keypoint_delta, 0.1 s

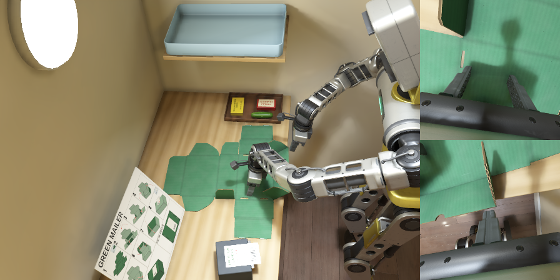R 185 1358 1143, -24 97 -3, 13 6 99, 0. L 8 1405 1008, -21 98 3, 13 0 99, 66. Base. Camera 1421, -8 74 66, 99 11 0

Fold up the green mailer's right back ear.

R491502541505502508505501508 L501513498505500505502500497 B500500500
